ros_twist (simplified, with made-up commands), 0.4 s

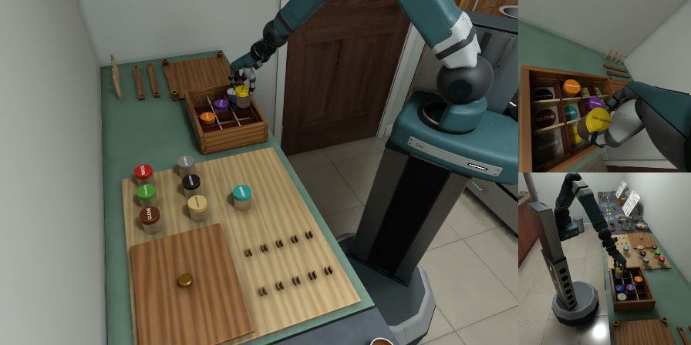R 94 -613 161, 0 0 -100, 3 -100 0, 30, tips 15 15 124, 15 77 126, 6 44 67. Base. Camera 921 7 767, -60 -40 -70, -56 83 1

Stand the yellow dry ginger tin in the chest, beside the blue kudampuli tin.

twist: {linear: {x: -0.011, y: -0.005, z: -0.017}, angular: {x: 0.01, y: -0.01, z: -0.02}}
gripper: {position: 0.015}
thumb: {thumb_x: 0.000, thumb_y: 0.000, thumb_z: 0.000}
index: {index_x: 0.000, index_y: 0.000, index_z: 0.000}
middle: {middle_x: 0.000, middle_y: 0.000, middle_z: 0.000}
cmd_vel: {linear: {x: 0.000, y: 0.000}, angular: {z: 0.000}}
